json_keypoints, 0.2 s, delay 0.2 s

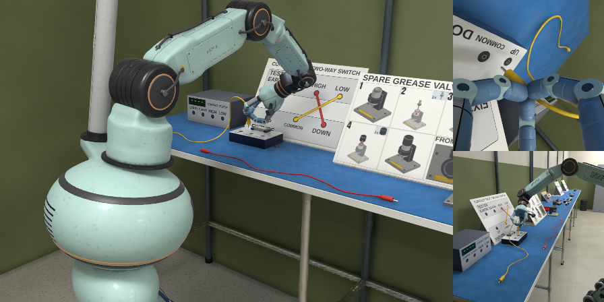R 454 424 103, -45 63 -63, -36 52 78, 1, tips 0 -9 131, 7 2 133, -9 3 133. Base. Camera -330 -1081 513, 40 86 -30, 91 -42 0
{"arm": {"points": [507.8, 348.1, 178.8, 457.7, 418.3, 94.7, 450.0, 429.4, 111.3], "thumb": [0.0, -9.1, 130.9], "index": [7.2, 1.6, 133.4], "middle": [-9.0, 3.0, 132.8]}, "base": [0.0, 0.0, 0.000]}

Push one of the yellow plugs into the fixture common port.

{"arm": {"points": [509.8, 343.8, 173.8, 460.3, 413.2, 88.7, 453.7, 424.3, 104.0], "thumb": [0.0, -5.5, 128.7], "index": [-3.7, -1.6, 126.0], "middle": [0.8, -0.1, 126.3]}}
